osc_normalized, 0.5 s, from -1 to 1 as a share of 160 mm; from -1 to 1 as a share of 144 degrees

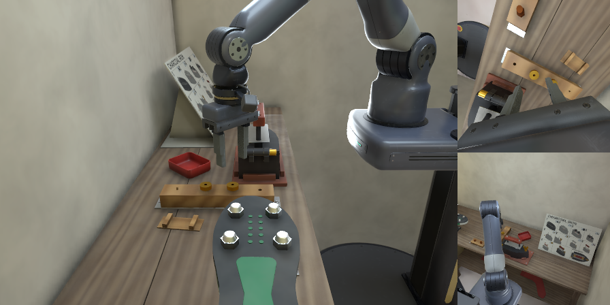R 498 274 117, 0 0 -100, 71 70 0, 50. Base. Camera 452 925 412, 7 -91 -40, -100 -7 -4

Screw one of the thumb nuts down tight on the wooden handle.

[0.009, 0.011, -0.258, 0.000, 0.003, 0.003, 0.17, 0.000, 0.000, 0.000]
